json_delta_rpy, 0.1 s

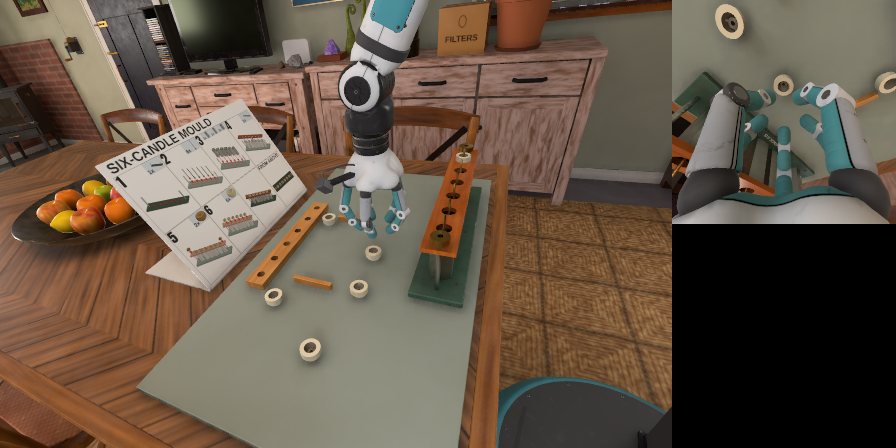R 544 70 93, 0 -1 -100, 21 -98 1, 43, tips 0 -29 147, 28 -9 147, 18 24 146, -17 24 147, -28 -9 146. Base. Camera 275 525 455, 52 -64 -56, -82 -56 -12

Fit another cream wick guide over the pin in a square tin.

{"arm": {"position": {"x": 0.5, "y": 3.0, "z": -9.6}}}
